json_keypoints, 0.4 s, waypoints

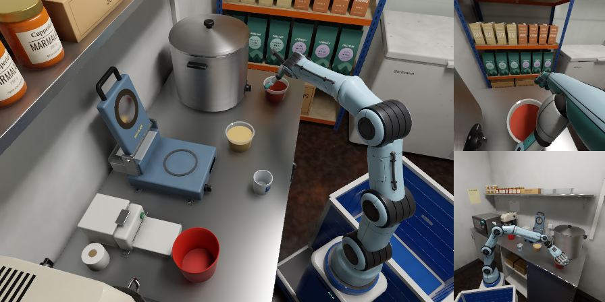R 99 -751 114, 19 -48 -86, -93 -36 0, 114, tips 17 -39 130, 25 149 130, 5 150 131, -15 150 127, -35 145 104. Camera 896 152 995, -33 -56 -76, -86 51 0
{"arm": {"points": [76.7, -693.0, 216.7, 161.8, -726.7, 114.1, 36.6, -775.1, 114.0], "thumb": [17.4, -39.0, 129.6], "index": [25.1, 149.2, 130.1], "middle": [4.6, 150.1, 130.8], "ring": [-15.0, 150.0, 126.8], "little": [-35.4, 145.2, 103.6]}}

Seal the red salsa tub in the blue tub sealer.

{"arm": {"points": [74.4, -699.5, 169.9, 159.4, -733.1, 67.2, 34.2, -781.6, 67.2], "thumb": [18.0, -24.5, 139.8], "index": [25.0, 130.9, 144.4], "middle": [4.6, 131.8, 145.2], "ring": [-14.9, 132.3, 140.9], "little": [-33.0, 130.3, 117.7]}}
